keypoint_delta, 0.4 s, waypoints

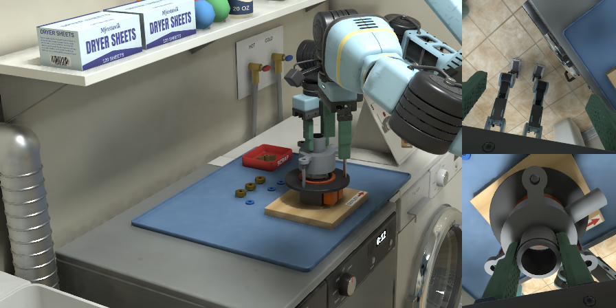R 174 621 1705, 0 100 0, 81 0 59, 39. L 174 488 1344, 0 100 0, -10 0 100, 110. Base. Camera 794, -2 35 94, 100 5 0

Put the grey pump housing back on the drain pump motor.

R500507500531500523469500477 L500500500 B500500500
